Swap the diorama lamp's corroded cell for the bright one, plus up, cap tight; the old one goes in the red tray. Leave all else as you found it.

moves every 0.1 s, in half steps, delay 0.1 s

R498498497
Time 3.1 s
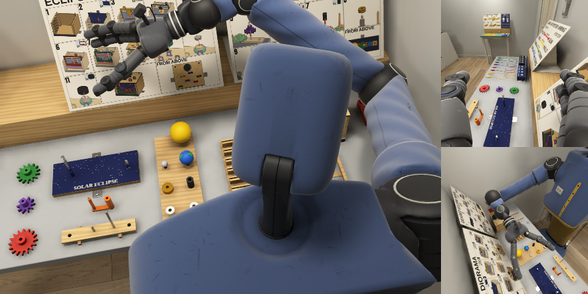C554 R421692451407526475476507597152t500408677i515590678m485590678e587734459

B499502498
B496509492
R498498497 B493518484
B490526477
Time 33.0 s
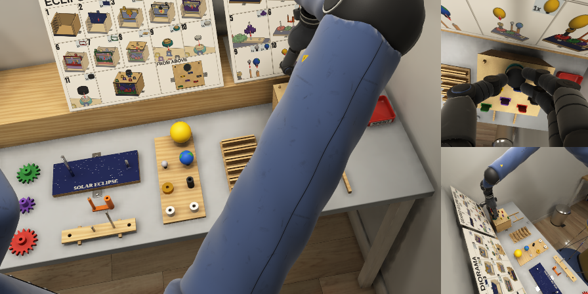C554 R542735476500600500597500523021t500478676i515521678m485522678e541603370

R497494500500582500500t500497500i500503500m500503500
R498498501499600498500
R498498501499604498500t500497500
R496498501499604498500i500502500
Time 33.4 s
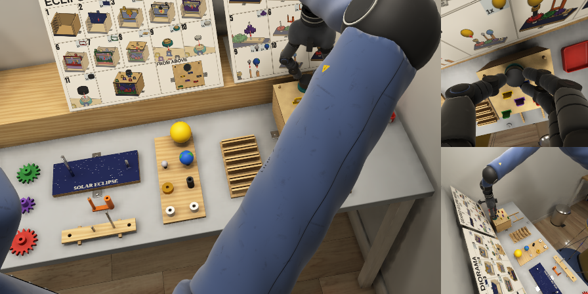C554 R542735476500600500592500460027t500475676i515524678m485524678e548610369

R497498500500604500500
R497498500500602500500m500501500
R500498500499602498500
R498498501499604498500e512538511
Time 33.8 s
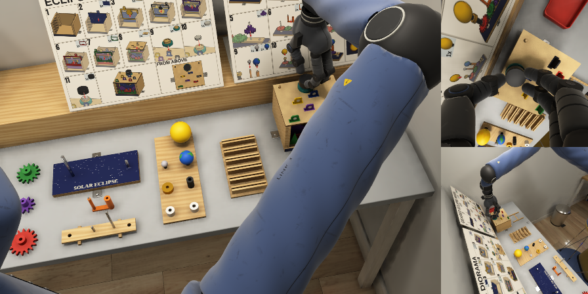C554 R543735476500600500538500408029t500474676i515525678m485525678e554618369

R498498501500604500500
R499498498500604500500
R499498498499604498500
R497498500499602498500
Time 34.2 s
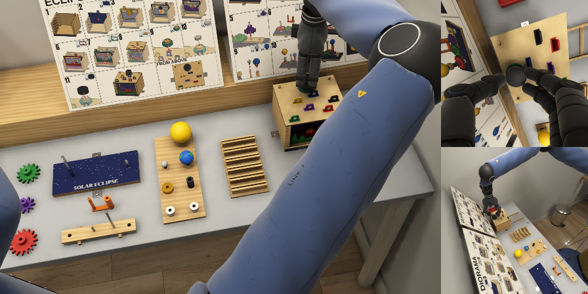C554 R543735476500600500463500407029t500474676i515525678m485525678e558626369

R497498500499602498500e509534506
R500498497500602500500
R498496497500600500500
R498498497500598500500e506530508
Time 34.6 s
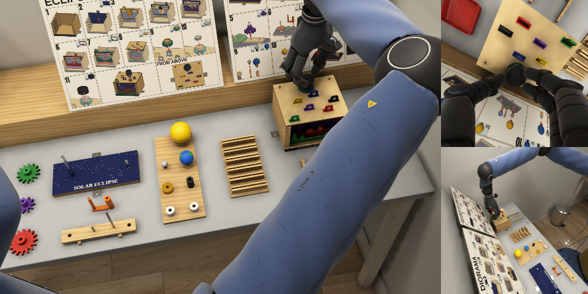C554 R543735476500600500406500466029t500474676i515525678m485525678e562632369

R496498498499598498500
R499496498499598498500
R498498497500598500500
R498500497500598500500e505524504
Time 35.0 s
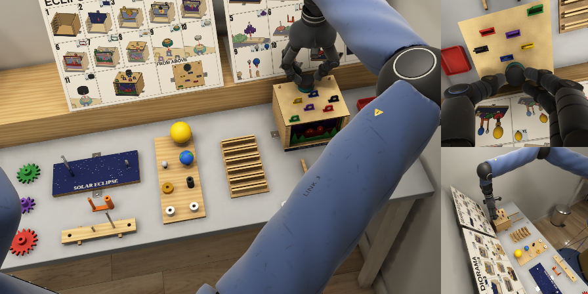C554 R543735476500600500407500538029t500474676i515525678m485525678e563637369

R496498498500596500500e499512506
R496496498500594500500e496506508
R495498496500594500500e496506508
R496498498500594500500e498506504
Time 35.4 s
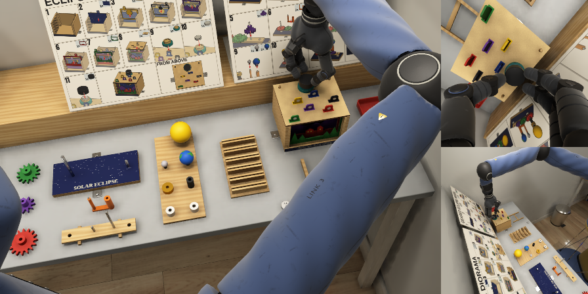C554 R543735475500600500454500589029t500474676i515525678m485525678e564638369

R496498498500594500500e496506508
R496496498500594500500e496506508
R496498498500594500500e496508508
R496498498500594500500e496508508
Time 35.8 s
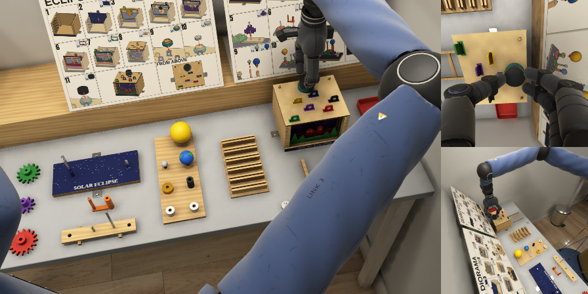C554 R543735475500600500514500599029t500474676i515525678m485525678e564638369

R496496498500594500500e496506508
R496496501500592500500e496504505
R497498500500566500500
R497498500499530498500
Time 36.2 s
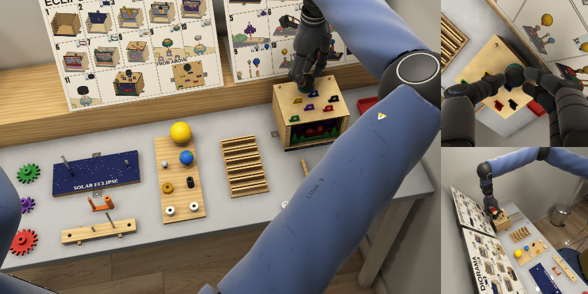C554 R542735475499600500569500573029t500474676i515525678m485525678e564638369

hold
R496496498
Rt500501500i500499500m500499500
R497496500503496500500t500504500i500496500m500496500e498498501
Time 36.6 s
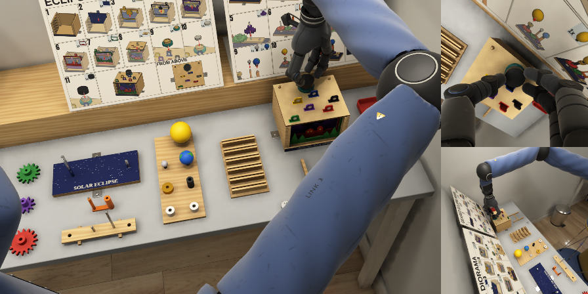C554 R543735475500600499571500570029t500474676i515525678m485525678e563638370

R497498500503492500500t500501500i500499500m500500501e497490500
R498498497502490499500t500503500i500498500m500498500
R497500500500488500500t500504499i500498499m500498499e492490503
R499504498500480500500e486478505
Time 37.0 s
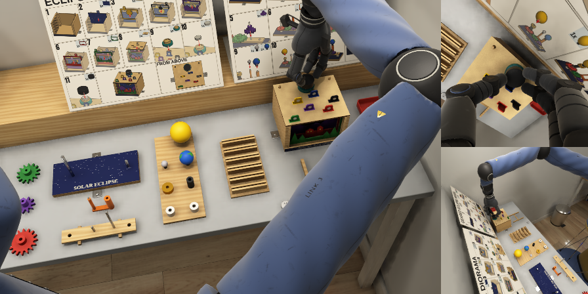C554 R542735475500600500565500576023t500477676i515522677m485523677e563635369

R499502498500468500500t500504498i500497499m500497499
R499502498500446500500t500504499e490486502
R500502500500420500500
R499502498502404499500i500498500
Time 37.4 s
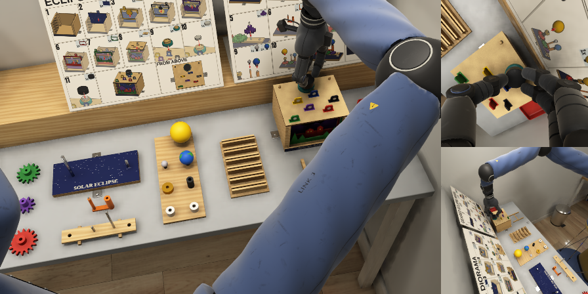C554 R543735475500600500524500597022t500477676i515521677m485522677e561630369

R500502497502398499500e487476502
R502502499500398500500m500498500
R500502500500396500500
R500502500502394499500e479472505
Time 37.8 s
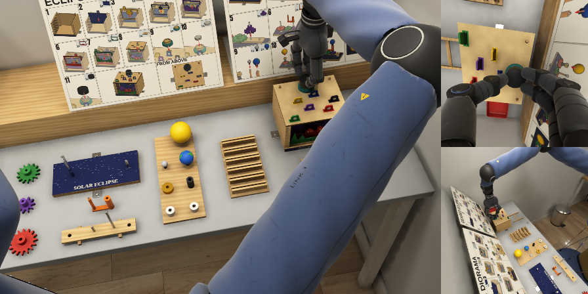C554 R543735475500600500450500587021t500478676i515521677m485522677e558623369

R500504500502394499500
R500502500500418500500
R498504501500458500500
R498504501
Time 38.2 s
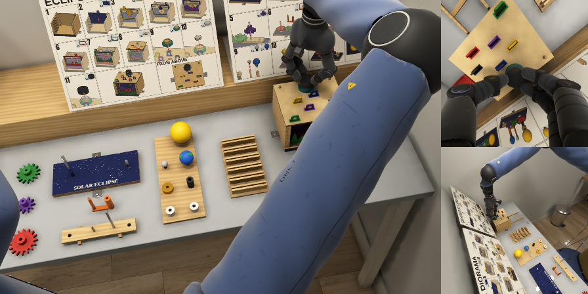C554 R543735475500600500416500554021t500478676i515521677m485522678e554618369

hold
hold
R497498500t500502500i500499500
R496494501t500497500i500504500m500503500
Rt500491501i500508501m500507501
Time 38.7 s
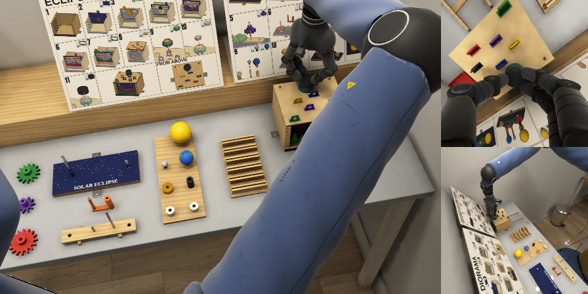C554 R543735475500600500416500554022t500478676i515522677m485522678e554618369

R496498501500502500500t500490501i500510501m500509501
R497502500t500491500
R496506498t500496500
R496508498t500499500i500501500
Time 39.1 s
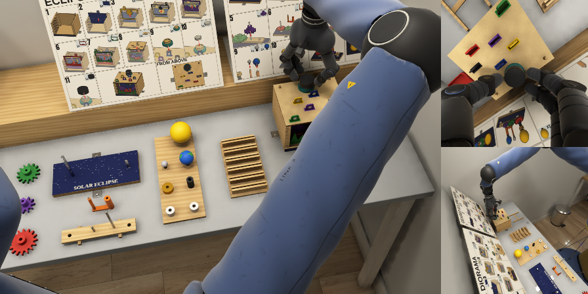C554 R543736475500600500417500555041t500467676i515531678m485531678e554618369

R497510500
hold
hold
hold
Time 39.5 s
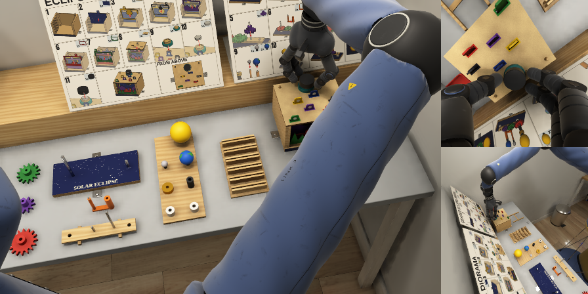C554 R543738476500600500417500555041t500467677i515531678m485531678e555619369

Rt500504500i500495500m500495500
Rt500505500m500494500
Rt500505500i500495500m500494500
Rt500501500i500499500m500499500
Rt500503499i500498499m500498499
Rt500507498i500495498m500495498
Rt500510497i500493498m500493498
hold
Rt500510497i500493498m500493498
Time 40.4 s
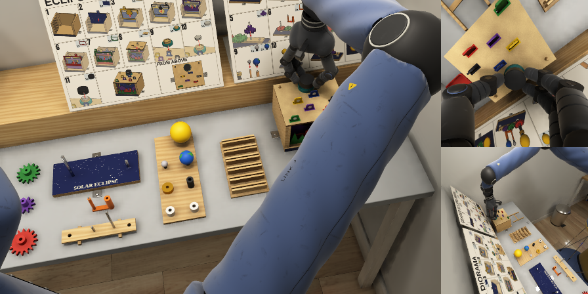C554 R543738475500600500417500555031t500472676i515525678m485525678e555619369

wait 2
R497500500502488499500
R497500500502472499500e505518507
R497500500500444500500
R497502500500418500500
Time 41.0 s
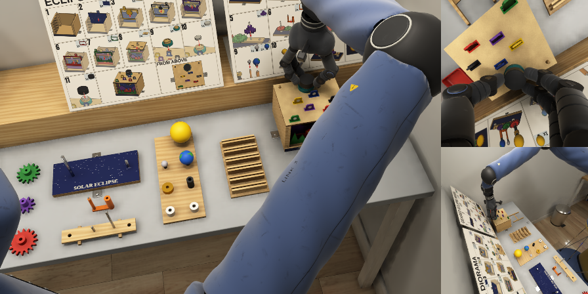C554 R543738476500600500404500528030t500472676i515525677m485524678e555620369

R497500500500404500500
R497500500500400500500e470472509
R497500500500400500500
R496500498500404500500
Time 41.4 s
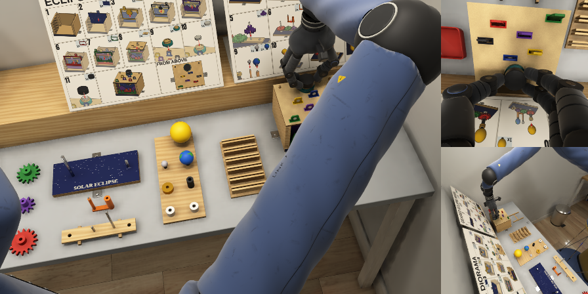C554 R543738476500600500410500457030t500472676i515525677m485524678e550613370

R498496497502426499500e487492506
R499494498502450499500e501506504
R499492498500468500500e505512504
R496488498500480500500e503512505
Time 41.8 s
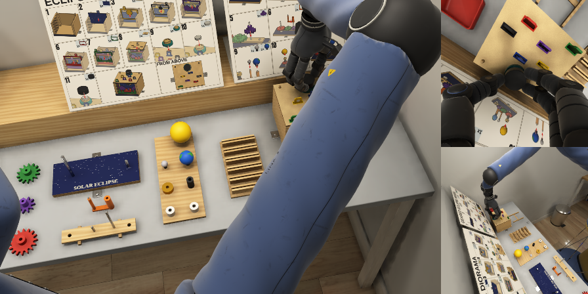C554 R543737476500600500430500429030t500472676i515525677m485525678e549611370

R496490498e502510506
Re499510508
hold
hold
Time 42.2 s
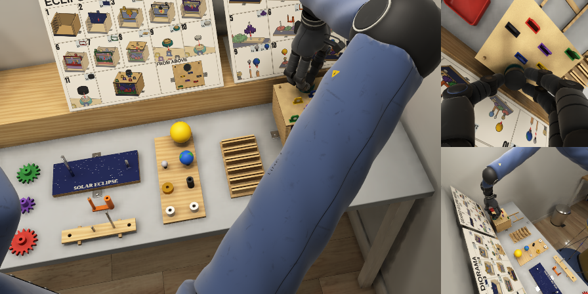C554 R543737476500600501431500428030t500472676i515525677m485525678e549612369

R497480500e502510503
R494462499e510512500
R474454494500502500500e514518500
R449460490499508498500e508514501
